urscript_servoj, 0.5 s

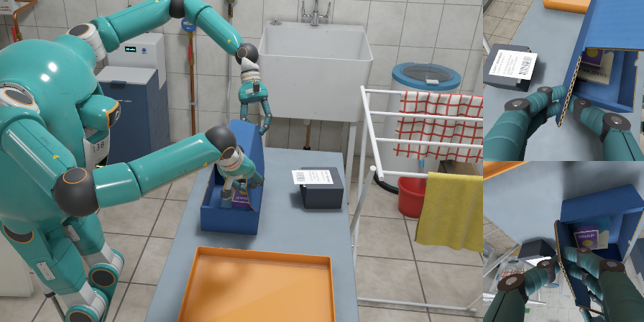R joints 72 61 -51 89 100 -64 -129, 569 -151 188, 23 56 -79, -96 26 -9, 0, tips 0 -7 144, 12 5 146, -12 11 146. L joints 109 65 -110 88 -39 38 -151, 573 154 184, 23 -56 -80, -96 -25 -10, 0, tips 0 8 145, 12 -3 146, -12 -9 146. Torso joints 476. Base. Camera 652 -1233 902, -8 86 -51, 99 10 2
servoj([1.2551, 1.0653, -0.8882, 1.5536, 1.7515, -1.1116, -2.2482]) # right
rq_move(255) # right
set_thumb([0.000, -0.007, 0.144]) # right
set_index([0.012, 0.005, 0.146]) # right
set_middle([-0.012, 0.011, 0.146]) # right
servoj([1.9002, 1.1424, -1.9233, 1.5379, -0.6737, 0.6572, -2.6316]) # left
rq_move(255) # left
set_thumb([0.000, 0.008, 0.145]) # left
set_index([0.012, -0.003, 0.146]) # left
set_middle([-0.012, -0.009, 0.146]) # left
set_torso([0.476])
set_base([0.000, 0.000, 0.0000])

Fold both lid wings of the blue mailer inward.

servoj([1.2336, 1.1469, -0.9308, 1.7915, 1.5081, -0.9815, -1.6916]) # right
set_thumb([0.000, 0.015, 0.132]) # right
set_index([0.012, -0.014, 0.136]) # right
set_middle([-0.012, -0.005, 0.138]) # right
servoj([2.1607, 1.1186, -2.2718, 1.7786, -0.7660, 0.2981, -2.1549]) # left
set_thumb([0.000, -0.013, 0.132]) # left
set_index([0.012, 0.014, 0.137]) # left
set_middle([-0.012, 0.011, 0.137]) # left
set_base([0.000, 0.000, -0.0001])
